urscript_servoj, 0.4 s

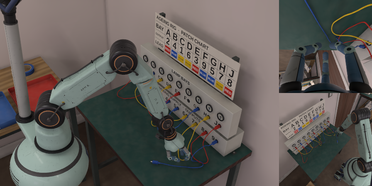R joints 32 42 114 -25 -3 7, 451 -294 848, 32 -22 -92, 92 -16 36, 25, tips 0 -20 147, 18 11 147, -17 11 146. Torso joints 312. Base. Camera -317 -1074 2090, 44 64 -63, 82 -57 0
servoj([0.5524, 0.7339, 1.9841, -0.4446, -0.0536, 0.1142])
rq_move(210)
set_thumb([0.000, -0.020, 0.147])
set_index([0.018, 0.011, 0.147])
set_middle([-0.017, 0.011, 0.146])
set_torso([0.312])
set_base([0.000, 0.000, 0.0000])

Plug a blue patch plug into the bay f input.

servoj([0.5410, 0.7110, 1.9184, -0.1969, 0.3165, -0.4681])
rq_move(209)
set_thumb([0.000, -0.021, 0.147])
set_base([0.000, 0.000, 0.0001])
